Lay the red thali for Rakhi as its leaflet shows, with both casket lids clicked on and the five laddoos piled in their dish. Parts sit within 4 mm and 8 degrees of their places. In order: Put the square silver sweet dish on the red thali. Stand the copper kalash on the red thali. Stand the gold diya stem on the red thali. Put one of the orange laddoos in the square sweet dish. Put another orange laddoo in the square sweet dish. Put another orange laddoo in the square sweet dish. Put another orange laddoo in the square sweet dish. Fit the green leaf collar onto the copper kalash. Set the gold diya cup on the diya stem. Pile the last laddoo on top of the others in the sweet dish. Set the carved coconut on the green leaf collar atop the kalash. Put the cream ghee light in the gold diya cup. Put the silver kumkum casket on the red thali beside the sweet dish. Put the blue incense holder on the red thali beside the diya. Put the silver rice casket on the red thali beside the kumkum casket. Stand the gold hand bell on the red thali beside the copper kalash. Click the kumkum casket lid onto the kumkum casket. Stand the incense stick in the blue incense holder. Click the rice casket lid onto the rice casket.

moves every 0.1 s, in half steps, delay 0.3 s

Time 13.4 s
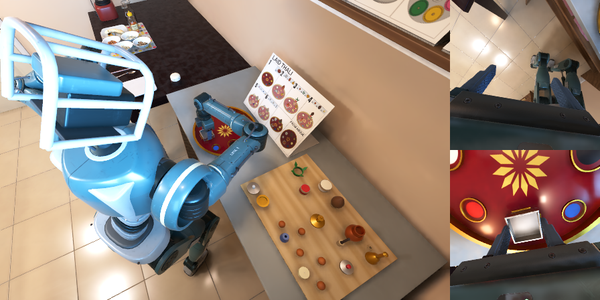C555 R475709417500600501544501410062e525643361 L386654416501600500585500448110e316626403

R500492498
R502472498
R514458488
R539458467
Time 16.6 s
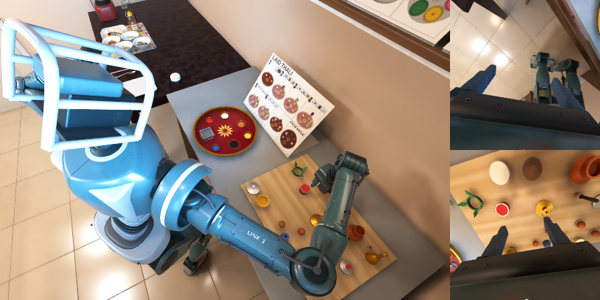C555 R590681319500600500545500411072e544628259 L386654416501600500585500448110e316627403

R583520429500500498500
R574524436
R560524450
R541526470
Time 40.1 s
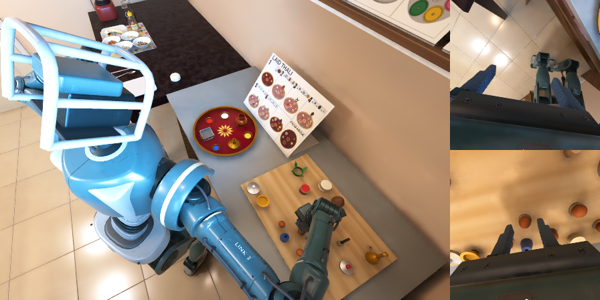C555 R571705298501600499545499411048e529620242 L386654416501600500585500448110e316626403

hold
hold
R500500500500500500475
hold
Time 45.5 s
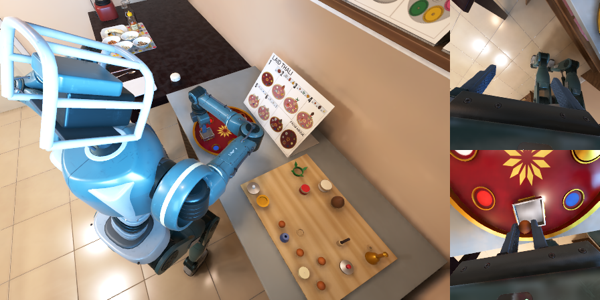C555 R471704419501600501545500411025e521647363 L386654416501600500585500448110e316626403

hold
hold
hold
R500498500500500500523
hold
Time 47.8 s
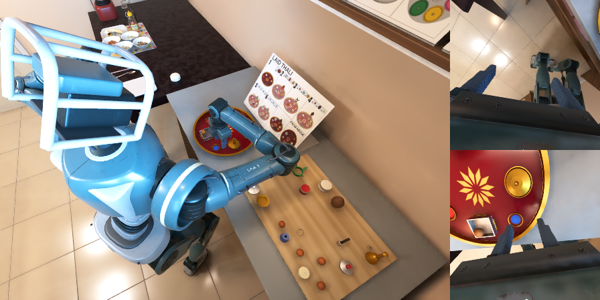C555 R497694388501600501557501418048e549641329 L386654416501600500585500448110e316626403

R577488414498484502500
R578486412500484500500
R576488412500486500500
R574490410498486500500
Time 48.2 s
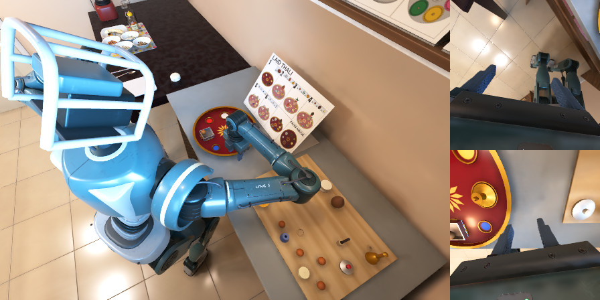C555 R516692369500600500566500425048e556637304 L386654416501600500585500448110e316626403

R570492409498486500500
R566498407498486500500
R565502404500486498500
R559506402500486500500
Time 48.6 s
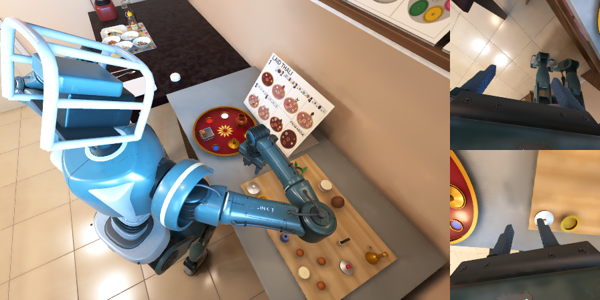C555 R530690352500600500573500432048e553632277 L386654416501600500585500448110e316626403

R555508399500486500500
R550514398498488500500e434476411
R546516398498490498500
R536520404500492498500
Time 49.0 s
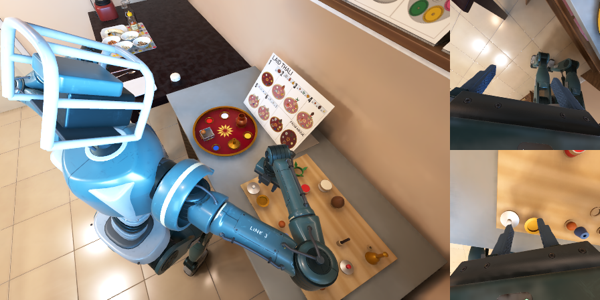C555 R544691330500600500580501440048e541625254 L386654416501600500585500448110e316626403

R529524415
R517526440
R511522465
R504514484
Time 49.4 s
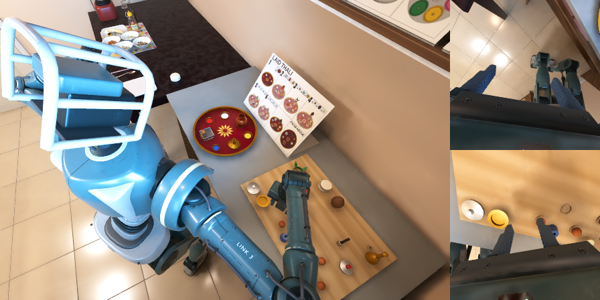C555 R551694311500600500583500445048e528621241 L386654416501600500585500448110e316626403

hold
hold
hold
R500500502500498500500
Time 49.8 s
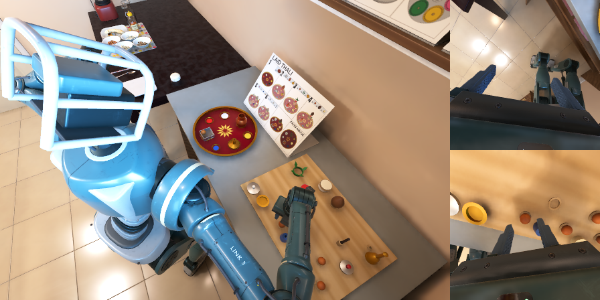C555 R553698305501600500583499445048e525619239 L386654416501600500585500448110e316626403

R500502502
R502514500
R502530500
R502536500
R500534502
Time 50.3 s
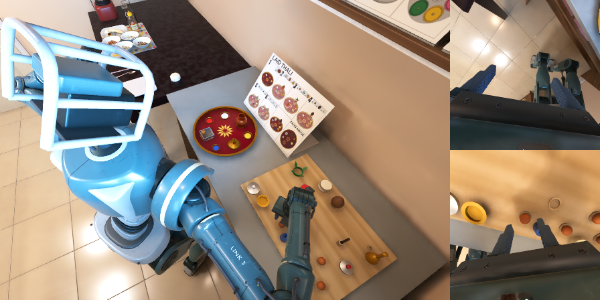C555 R553698305501600500584499446048e525619239 L386654416501600500585500448110e316626403

R500526500
R498520500
R500510500
R500504500
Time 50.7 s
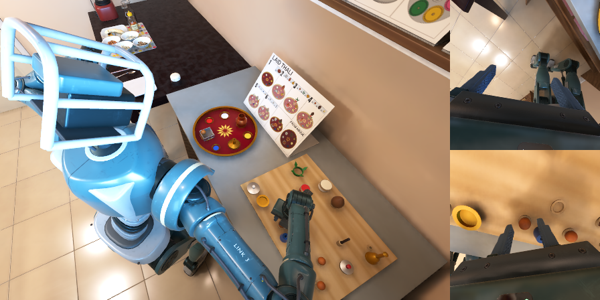C555 R554706305500600500584499446048e528620241 L386654416501600500585500448110e316626403

hold
hold
R500500500500500500475
hold
hold
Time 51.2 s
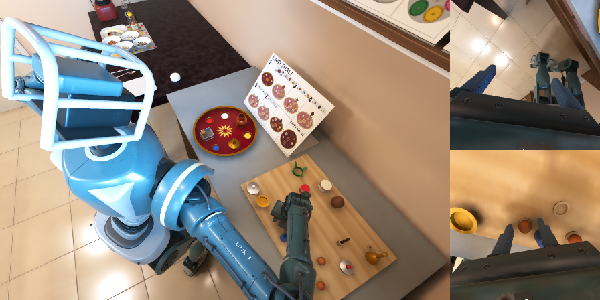C555 R553707305501600500584499446048e528620241 L386654416501600500585500448110e316626403

hold
hold
hold
hold
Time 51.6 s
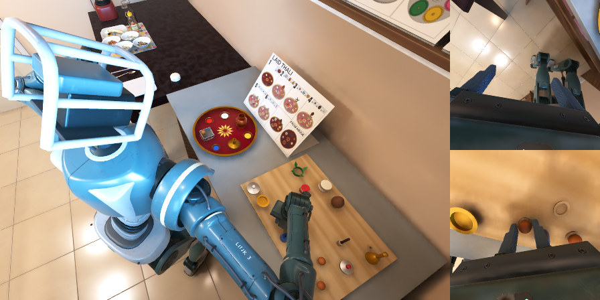C555 R553707305500600500584499446025e528620241 L386654416501600500585500448110e316626403

hold
R500476500e489504490
R500454502
R495446518
R488454537500496502500
R480462568500492502500
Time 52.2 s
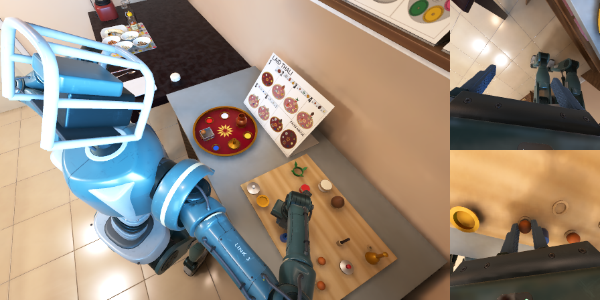C555 R554703305501600500584499446025e527620240 L386654416501600500585500448110e316626403

R470472591500486500500
R460480605498482500500
R454484604498480500500
R447488601500480500500
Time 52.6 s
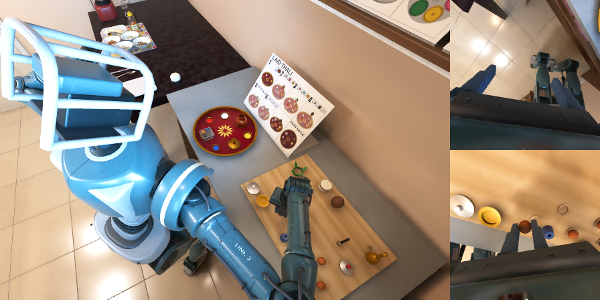C555 R550695318500600500587500450025e534623246 L386654416501600501585500448110e316626403

R443492599502478500500
R437494596502476500500
R433496595500474500500e545528616
R430498593500474500500e536522623
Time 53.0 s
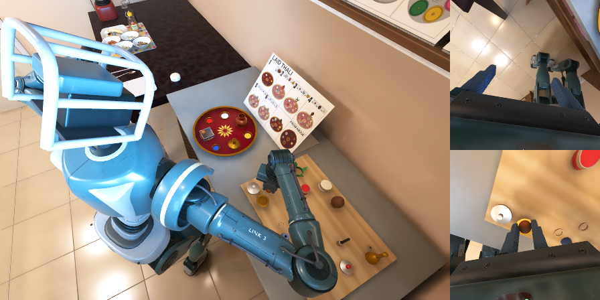C555 R539692339500600500593499463025e547629265 L386654416501600501585500448110e316626403

R428500588500474500500e526516623
R425500586500474500500
R423500584500472500500
R421502585502472500500
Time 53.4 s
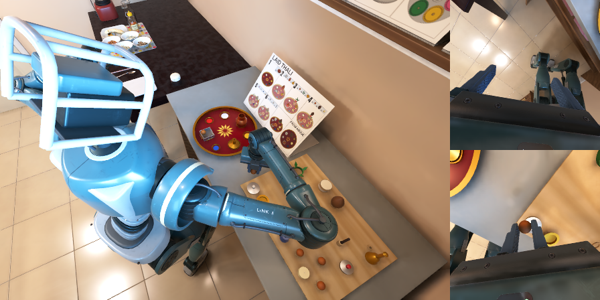C555 R524691358501600500598499481025e555634290 L386654416501600500585500448110e316626403

R419504583502474500500
R419504583502476500500
R419504581500476502500
R419506583500476502500
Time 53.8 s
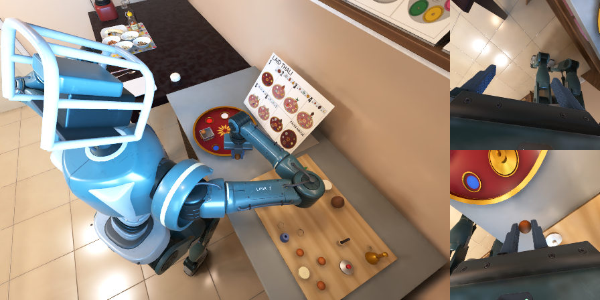C555 R508692376501600500600499501025e554638316 L386654416501600501585500448110e316626403

R421510583502478500500e446504603
R423514584502480500500
R425516584502482500500
R432520579502484500500
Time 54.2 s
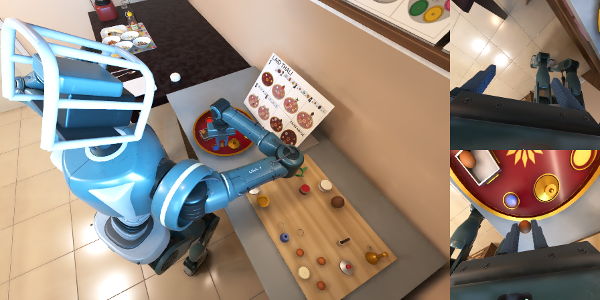C555 R491693393501600500598499517025e544640340 L386654416501600501585500448110e316626403

R443524570502488500500
R462526549
R482524528
R494516511
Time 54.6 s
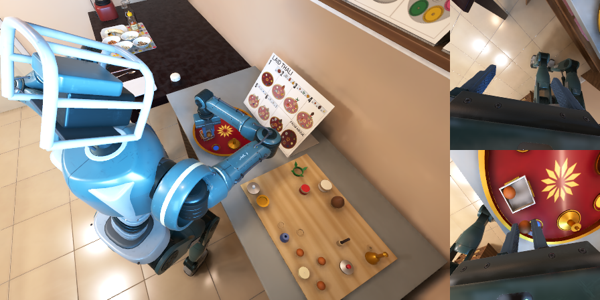C555 R476697409501600500596499528025e530642356 L386654416501600500585500448110e316626403

hold
hold
R502500500
R502502502
